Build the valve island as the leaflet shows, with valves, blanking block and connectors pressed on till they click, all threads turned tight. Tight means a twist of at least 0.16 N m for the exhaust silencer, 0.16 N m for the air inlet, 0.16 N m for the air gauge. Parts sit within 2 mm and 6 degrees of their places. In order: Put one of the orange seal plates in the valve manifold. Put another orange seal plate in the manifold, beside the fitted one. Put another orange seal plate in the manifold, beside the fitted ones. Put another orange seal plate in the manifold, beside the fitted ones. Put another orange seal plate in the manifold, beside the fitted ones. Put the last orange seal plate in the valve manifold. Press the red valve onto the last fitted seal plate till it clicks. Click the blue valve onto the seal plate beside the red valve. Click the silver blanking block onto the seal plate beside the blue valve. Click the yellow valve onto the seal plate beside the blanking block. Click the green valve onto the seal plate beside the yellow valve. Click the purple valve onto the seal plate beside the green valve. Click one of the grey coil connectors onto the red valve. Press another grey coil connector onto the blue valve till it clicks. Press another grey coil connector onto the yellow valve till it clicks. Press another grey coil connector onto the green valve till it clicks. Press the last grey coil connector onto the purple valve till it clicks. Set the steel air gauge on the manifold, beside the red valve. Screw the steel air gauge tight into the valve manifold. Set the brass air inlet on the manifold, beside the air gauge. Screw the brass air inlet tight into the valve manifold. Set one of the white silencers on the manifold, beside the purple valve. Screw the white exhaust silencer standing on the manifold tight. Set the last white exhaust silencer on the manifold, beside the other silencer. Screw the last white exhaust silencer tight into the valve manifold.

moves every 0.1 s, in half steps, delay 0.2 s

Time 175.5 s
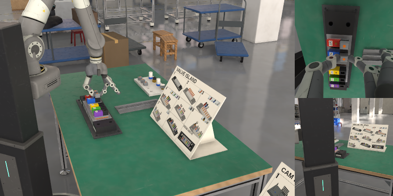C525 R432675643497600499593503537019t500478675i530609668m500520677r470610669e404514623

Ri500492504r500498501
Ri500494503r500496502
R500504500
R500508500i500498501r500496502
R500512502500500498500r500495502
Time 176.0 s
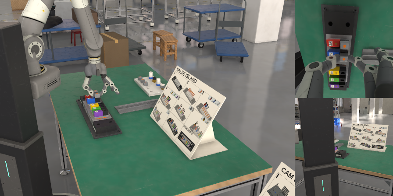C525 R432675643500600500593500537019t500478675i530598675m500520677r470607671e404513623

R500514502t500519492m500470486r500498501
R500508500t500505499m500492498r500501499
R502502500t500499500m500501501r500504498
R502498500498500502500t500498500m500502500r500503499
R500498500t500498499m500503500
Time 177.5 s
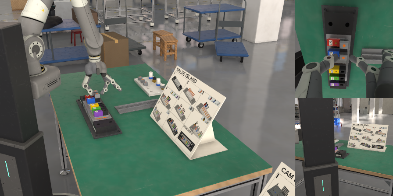C525 R432672644500600500593500537033t500471675i530617664m500527678r470621660e402513622

R554474560m500501500r500501499
R567486578i500501499
R576498588
R579506594r500502498
R579512596r500503497
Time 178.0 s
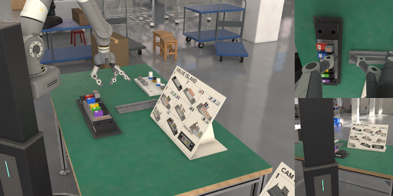C525 R445664658500600500593500537036t500470676i530624658m500529678r470622659e400512623

R579516596
R577518596
R577520596r500504496
R577522596
R577522596
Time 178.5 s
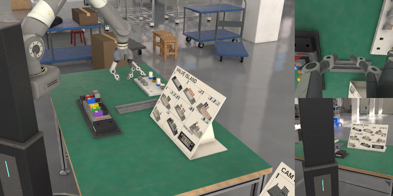C525 R467668685499600499593501537036t500469676i530624657m500529678r470622660e411529639

R572520589
R566520580
R560518571
R552516563
R546516556
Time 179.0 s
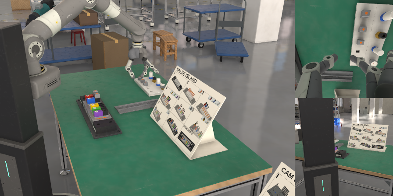C525 R485673707499600499593501537036t500469676i530624657m500529678r470622659e422554651

R540520545
R530524535
R516526519
R506524507
R502514502
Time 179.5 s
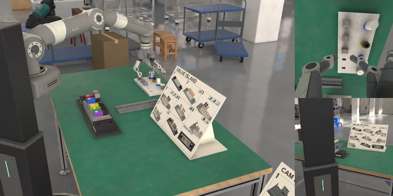C525 R497679722500600499593501537036t500470676i530624657m500529678r470622659e430580654

R500504500
hold
hold
hold
R500502500
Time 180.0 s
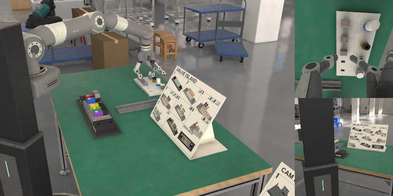C525 R497682722500600500593500537036t500469676i530624657m500529678r470622659e431584654

R500512500
R500524502
R500530502500502502500
R500532500t500504500m500496500r500503497
R500526498502500500500t500512500m500488500
R500520500m500488500
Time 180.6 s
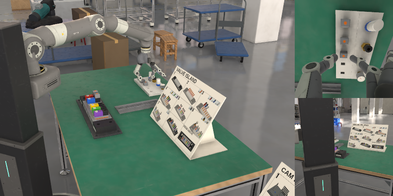C525 R497686722500600500593501537036t500469676i530624657m500529678r470622659e432588654

Rt500502499m500497499r500503497
Rt500500499i500496503m500498498r500501499
Ri500495504r500499500
Rt500502500i500494505m500496499
Ri500495504r500501499
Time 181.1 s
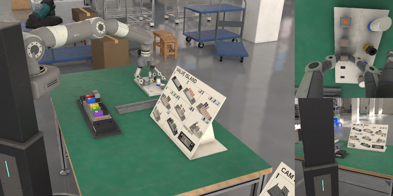C525 R497691722500600500593500537024t500476676i530623658m500522678r470621661e432591654

hold
hold
hold
R500480498t500505498i500498502m500493498r500503498
R499460494t500507498i500492505m500490497r500499501
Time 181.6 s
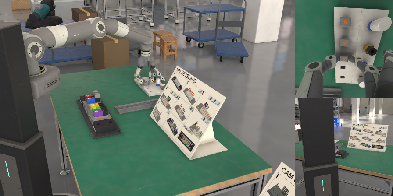C525 R497691722500600501593500537023t500476676i530616664m500522678r470616664e432591654

R490454480i500492505r500496503
R480460461i500492505m500490497r500493505
R473464448t500514494i500493504m500478491r500497502
R464468438t500524490m500463482r500498501
R461472433t500530486i500493504m500456475r500496503
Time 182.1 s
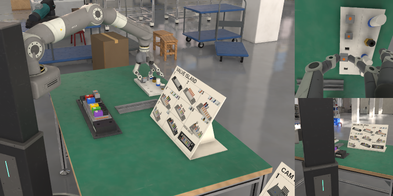C525 R495682718500600501593500536021t500477676i530608669m500521678r470613667e429574654

R455476424i500493504r500493504
R447480411i500494503m500456475
R441480402i500495502r500497502
R437482397r500495503
R437486393
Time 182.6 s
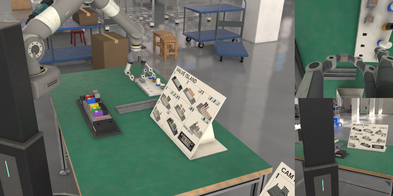C525 R481674695500600502593499537019t500478675i530598675m500520678r470605672e422546646

R437486393i500499501r500498501
R437486393r500499500
R435488393
R435490393r500498501
R437490395r500496502
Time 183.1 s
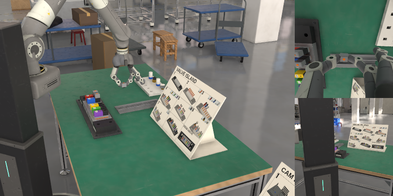C525 R464670666501600502593499537019t500478675i530595676m500520678r470601674e414525632

R437490397
R440490400
R444492410
R453494424
R465502442
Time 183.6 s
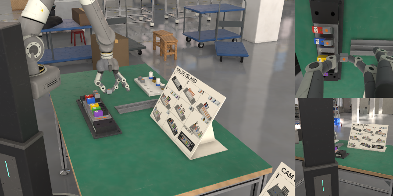C525 R447667637500600501593499537019t500478675i530595676m500520678r470597676e407511616

R477514460
R487524476
R494528491
R500520498498498500500
R500508500
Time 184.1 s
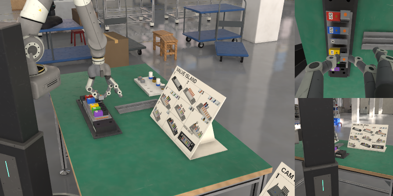C525 R439670625500600501593500536019t500478675i530595676m500520678r470597676e406509609

hold
hold
hold
hold
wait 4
R500502502
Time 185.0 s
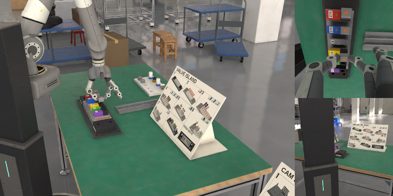C525 R439672625500600500593500537019t500478675i530595676m500520678r470597676e409510611

R498502502500502500500
R498506500
R500508500
R500510500
R500510500
R498508500
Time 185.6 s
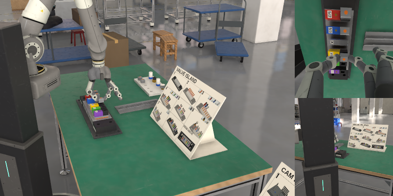C525 R439674625500600500593500536019t500478675i530595676m500520678r470597676e410511612

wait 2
R500506500
R500510500
R500514500
R500518500
R500522500t500527487m500458477r500499500
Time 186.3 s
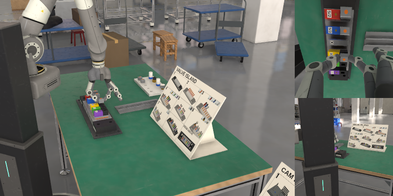C525 R439674625500600500593500536019t500479675i530595676m500520677r470597676e411512612

R500520500t500514495m500478492
R500512500t500501500m500500501r500501500
R500502500t500499500m500501500r500501500
R500500500t500498500m500502500
Rt500497500m500503500
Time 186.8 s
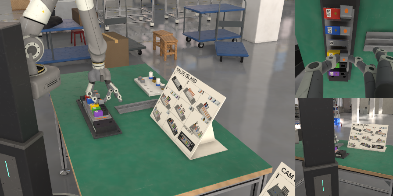C525 R439676625500600500593500536020t500478675i530595676m500521677r470596676e412513613

Rt500496500m500503500
hold
Ri500507497m500502500r500506497
Rt500498500i500517491r500515491
Ri500518489r500520487
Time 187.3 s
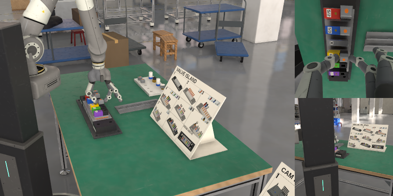C525 R439676625500600500593500536029t500473675i530595676m500525678r470597676e412513613

R500484500i500515490m500501500r500518487
R500464500i500513490r500513490
R500446500i500511491r500508494
R500436500t500499500r500504496
R500442500i500504496
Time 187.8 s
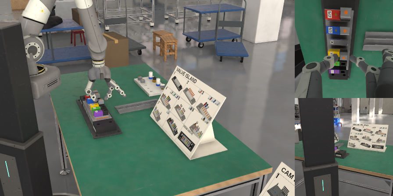C525 R439672625500600500593500536032t500471675i530616664m500527678r470620661e408510611

R500454500r500502498
R500474500i500501499r500503497
R500492500r500503497
Ri500501500r500505496
Rr500505496
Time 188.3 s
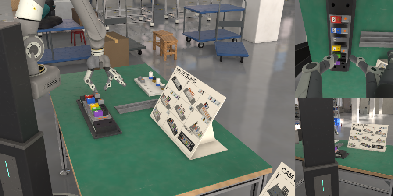C525 R439659625500600501593500536033t500470675i530624657m500527678r470620661e396503603

hold
B507500500
B521500500
B533500500
B535500500
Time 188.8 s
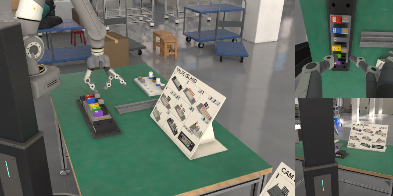C525 R439658625500600500593500536033t500470675i530625657m500527678r470624658e397503604

B526500501
hold
hold
hold
hold
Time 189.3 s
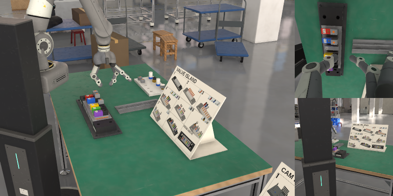C525 R444659640499600500593501537033t500470675i530625657m500527678r470625657e402503617

hold
B498500503
B492500513
B485500525
B477499537
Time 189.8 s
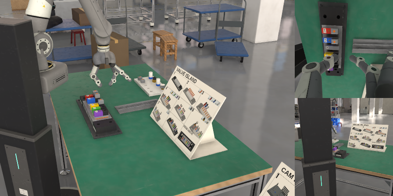C525 R444659639500600500593500537033t500470675i530625657m500527678r470624657e401503617

R498498498 B471499549
B465498557
B461498565
B457497570
R500500500 B455497574
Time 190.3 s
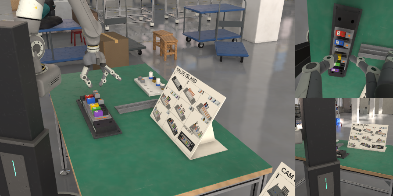C525 R429658636500600500586500551033t500470675i530625657m500527678r470625657e391503608

B454497574
R500500500 B455497573
B456497572
B459497567
B463498559
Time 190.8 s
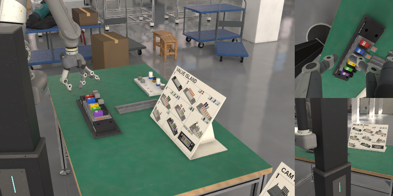C525 R405658626500600500569500573033t500470675i530625657m500527678r470625657e376503589

B469498549
B475499541
B482499529
R502500502 B489499517
B497499506
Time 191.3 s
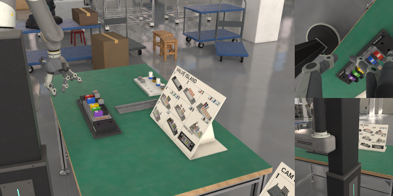C525 R389658614500600500551500586033t500470675i530625657m500527678r470624657e368503571

R502502502 B505499501
B513500501
B522500502
B529500502
B536500503
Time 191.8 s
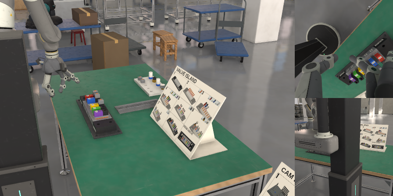C525 R387659614500600500549500587033t500470675i530625657m500527678r470624657e367503571

B543500503
B549500502
R498500502 B555500502
B560500502
B563500502
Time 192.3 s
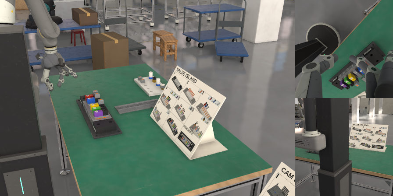C525 R381658632500600500549500587033t500470675i530625657m500527678r470624657e361503591

B566500502
B568500502
B569500501
B570500501
B569500501
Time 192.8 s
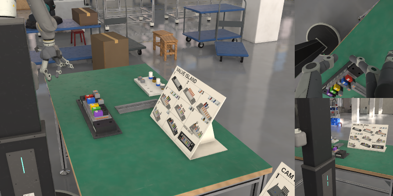C525 R368658669500600500548500588033t500470675i530625657m500527678r470624657e349503625

B567500501
B565500501
B561500501
B556500501
B551500501
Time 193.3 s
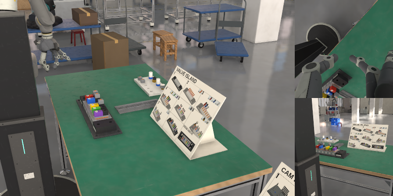C525 R356659704500600500548500588033t500470675i530625657m500527678r470624657e337503660

B545500501
B539500501
B532500501
B524500500
B516500500
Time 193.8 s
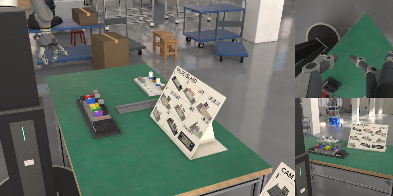C525 R347659728500600500547500588033t500470675i530625657m500527678r470624657e328503686

B508500500
B502500497
B500500491
B501500483
B502500476
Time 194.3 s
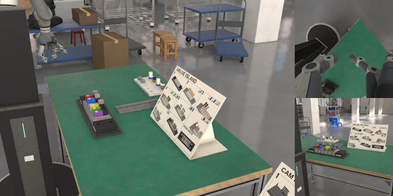C525 R344659738500600500547500588033t500470675i530625657m500527678r470624657e326503694

B502500469
R502500500 B502500463
B503500457
B504500451
R500500500 B504500445
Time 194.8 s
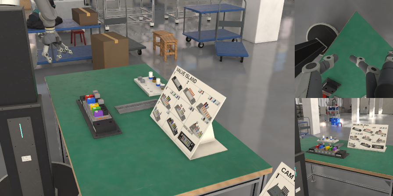C525 R352659737500600500554500584033t500470675i530625657m500527678r470624657e330503694

B504500440
B504500435
B505500431
B506500427
B506500424
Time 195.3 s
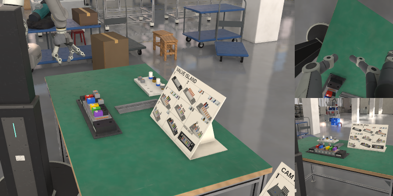C525 R372658731500600500572500569033t500470675i530625657m500527678r470624657e341503695

R502500500 B506500422
B506499419
B506499418
B506499418
B506499419
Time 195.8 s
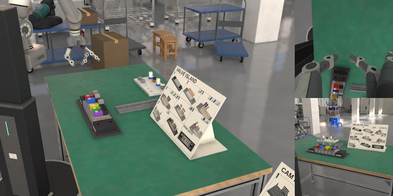C525 R393658719500600500588500548033t500470675i530625657m500527678r470624657e355503692

B506499419
B505499421
B505499423
B506499425
B505499429
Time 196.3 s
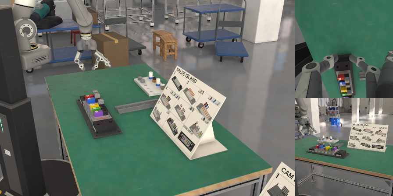C525 R414659696500600500599500515033t500470675i530625657m500527678r470624657e367503685

B505499434
B505499438
B504499443
B503499448
B503499454
